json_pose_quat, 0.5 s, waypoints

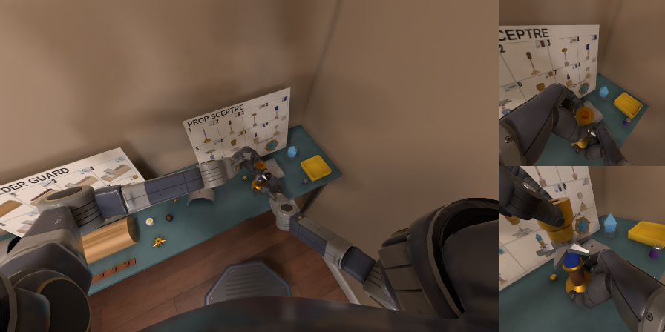R 473 -100 815, 46 55 -70, 78 -63 1, 28, tips 20 18 125, 18 78 125, 7 45 63, -10 42 56, -22 42 51. L 478 -94 967, -4 -66 -75, -100 7 0, 21, tips 15 -21 124, 15 -70 125, 6 -45 63, -10 -42 56, -22 -42 51. Base. Camera 98 -9 1572, 53 -7 -84, -12 -99 0
{"right": {"position": [0.473, -0.100, 0.815], "rotation": [0.164, -0.830, -0.399, -0.354], "gripper": 0.028, "thumb": [0.020, 0.018, 0.125], "index": [0.018, 0.078, 0.125], "middle": [0.007, 0.045, 0.063], "ring": [-0.010, 0.042, 0.056], "little": [-0.022, 0.042, 0.051]}, "left": {"position": [0.478, -0.094, 0.967], "rotation": [0.258, 0.639, -0.683, 0.241], "gripper": 0.021, "thumb": [0.015, -0.021, 0.124], "index": [0.015, -0.070, 0.125], "middle": [0.006, -0.045, 0.063], "ring": [-0.010, -0.042, 0.056], "little": [-0.022, -0.042, 0.051]}, "base": [0.000, 0.000, 0.000]}

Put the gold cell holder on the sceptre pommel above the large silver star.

{"right": {"position": [0.473, -0.099, 0.805], "rotation": [0.164, -0.834, -0.399, -0.345], "gripper": 0.013, "thumb": [0.016, 0.031, 0.123], "index": [0.016, 0.065, 0.123], "ring": [-0.011, 0.042, 0.056], "little": [-0.021, 0.041, 0.051]}, "left": {"position": [0.479, -0.093, 0.966], "rotation": [0.258, 0.640, -0.683, 0.241], "gripper": 0.092, "thumb": [0.015, 0.008, 0.124], "index": [0.022, -0.102, 0.125], "middle": [0.005, -0.098, 0.126], "ring": [-0.010, -0.040, 0.064], "little": [-0.021, -0.040, 0.056]}}
